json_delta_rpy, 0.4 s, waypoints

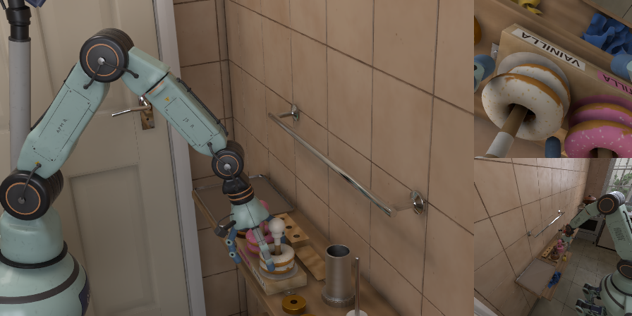R 473 -135 64, 24 -11 -96, -6 99 -13, 115, tips 0 -66 147, 57 33 147, -57 33 147. Base. Camera 233 -1442 903, 14 90 -40, 98 -18 -7

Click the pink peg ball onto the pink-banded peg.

{"arm": {"position": {"x": 4.9, "y": 5.5, "z": 0.0}, "index": {"index_x": -0.3, "index_y": 0.5, "index_z": -0.1}, "middle": {"middle_x": -0.3, "middle_y": 0.2, "middle_z": -0.1}}, "base": {"forward": 0.0, "left": -0.3, "turn_left": 0.0}}
